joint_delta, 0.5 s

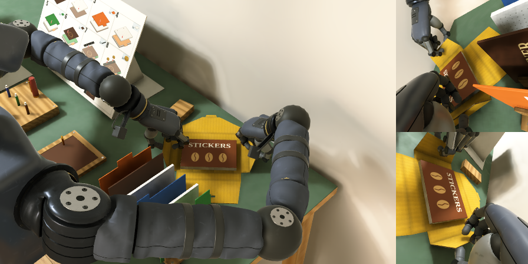R joints 73 44 -79 78 108 -58 -65, 606 -179 33, 17 2 -99, 8 100 3, 11, tips 18 29 106, 18 65 108, 6 44 74, -10 40 66, -22 39 60. L joints 76 31 -92 117 45 -62 43, 470 -8 35, 11 6 -99, -64 77 -3, 10, tips 17 -30 107, 18 -65 107, 6 -43 74, -10 -40 66, -22 -39 60. Torso joints 596. Camera -185 -735 1033, 52 50 -69, 68 -73 -1

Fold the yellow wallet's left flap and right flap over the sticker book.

R461501530466545512432501t500500501i500500500m500500500r500500500l500500500 L481529494490500538478499t501500499i500500500m500499500r500500500l501500500
